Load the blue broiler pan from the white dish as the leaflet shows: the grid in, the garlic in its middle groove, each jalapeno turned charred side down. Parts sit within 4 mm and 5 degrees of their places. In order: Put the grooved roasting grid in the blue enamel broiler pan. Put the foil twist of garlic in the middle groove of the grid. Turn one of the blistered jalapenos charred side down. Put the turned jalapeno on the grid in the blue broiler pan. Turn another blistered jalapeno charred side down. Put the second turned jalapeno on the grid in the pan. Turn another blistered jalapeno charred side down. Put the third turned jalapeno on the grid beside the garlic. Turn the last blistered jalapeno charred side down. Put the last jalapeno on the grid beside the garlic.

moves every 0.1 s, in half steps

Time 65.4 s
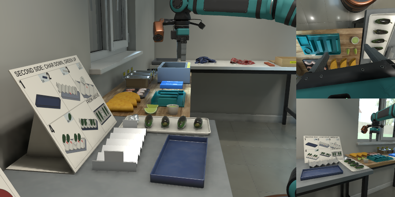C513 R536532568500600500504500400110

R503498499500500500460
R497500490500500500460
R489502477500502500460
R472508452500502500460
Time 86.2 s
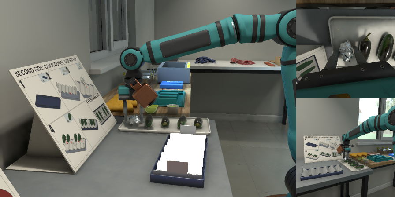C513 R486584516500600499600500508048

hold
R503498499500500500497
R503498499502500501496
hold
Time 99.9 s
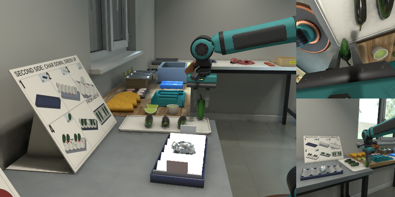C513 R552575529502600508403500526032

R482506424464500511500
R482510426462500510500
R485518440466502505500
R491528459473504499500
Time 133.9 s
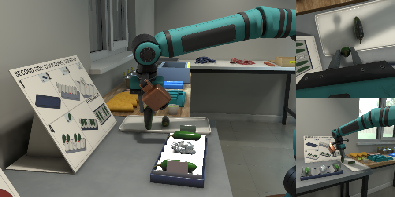C513 R499571498503596526600499492032

R499508461449500505500
R499510466450500504500
R499516468450500504500
R499518474454500505500
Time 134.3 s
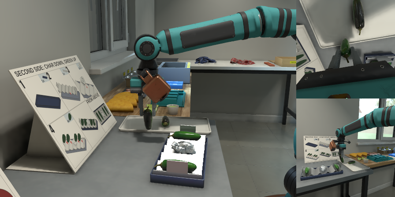C513 R499573492501600500600499492031

R500518487467500503500
R502514507487500502500
R504510536508500501500
R505506559524500498500
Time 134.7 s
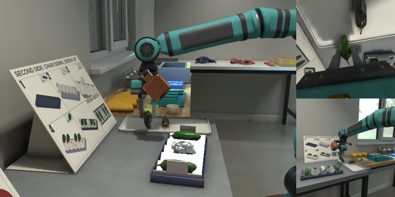C513 R499575494500600493600500493032

R507504575535500497500
R506504579537500496500
R506512566534498495500
R506522549528496493500
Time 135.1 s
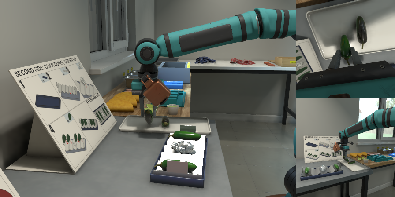C513 R500577505502599511600499493032

R504530525519496490500
R502536505510496484500
R502534494502498482500
R501532492500500481500
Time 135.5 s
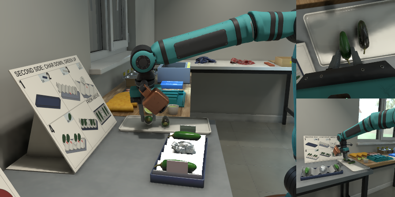C513 R500582506509598516599491495032

R503524492498502482500
R502516494499504485510
R503508497500504489508
hold
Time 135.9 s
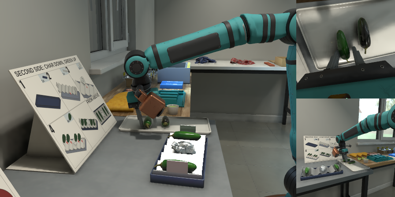C513 R500585506518597516598483493040

hold
R501498503
R499496510500500513500
R496496524498500525497
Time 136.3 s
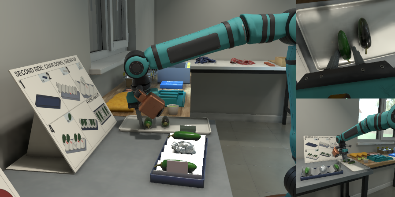C513 R500585506516598516599485493037

R500494547489502530500
R503494565479502529500
R504496567474500520500
R505496559474500512500
